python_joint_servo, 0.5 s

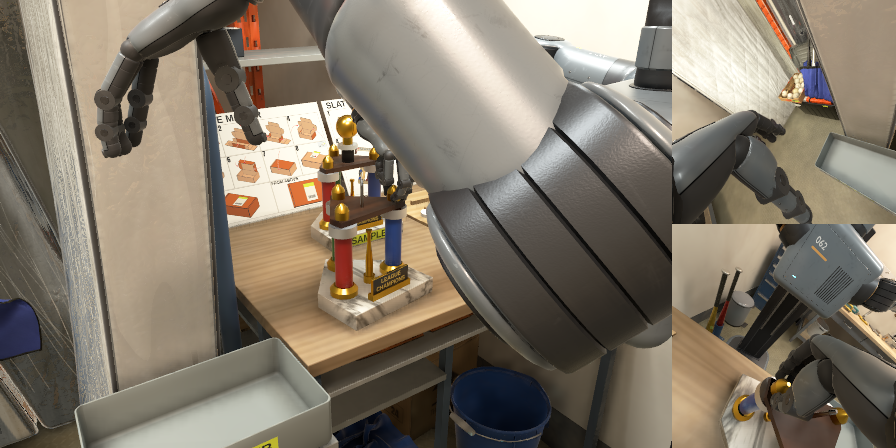R joints 91 43 -72 89 135 -100 -100, 473 -25 198, 0 1 -100, -98 18 0, 18, tips 17 29 124, 25 63 126, 6 63 125, -13 40 66. L joints 100 146 -60 123 -83 101 -132, 291 441 408, 0 -1 -100, -64 -77 1, 96, tips 17 13 122, 29 -106 123, 6 -107 125, -18 -107 121. Torso joints 602. Base. Camera -162 645 509, 71 -59 -38, -65 -76 -3
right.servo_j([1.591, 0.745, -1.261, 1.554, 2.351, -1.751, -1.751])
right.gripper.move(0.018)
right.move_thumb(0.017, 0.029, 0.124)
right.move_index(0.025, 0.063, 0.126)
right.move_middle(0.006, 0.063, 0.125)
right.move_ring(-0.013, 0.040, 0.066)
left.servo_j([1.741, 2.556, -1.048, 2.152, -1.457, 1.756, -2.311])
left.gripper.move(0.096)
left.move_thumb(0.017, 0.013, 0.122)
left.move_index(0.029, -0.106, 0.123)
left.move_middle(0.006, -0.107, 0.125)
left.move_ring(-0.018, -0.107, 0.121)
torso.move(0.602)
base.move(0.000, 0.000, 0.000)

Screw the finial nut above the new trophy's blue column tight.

right.servo_j([1.579, 0.830, -1.274, 1.623, 2.375, -1.592, -1.560])
right.gripper.move(0.002)
right.move_thumb(0.018, 0.042, 0.121)
right.move_index(0.024, 0.054, 0.123)
right.move_middle(0.006, 0.059, 0.122)
right.move_ring(-0.013, 0.040, 0.061)
left.servo_j([1.743, 2.562, -1.054, 2.158, -1.458, 1.750, -2.311])
torso.move(0.604)
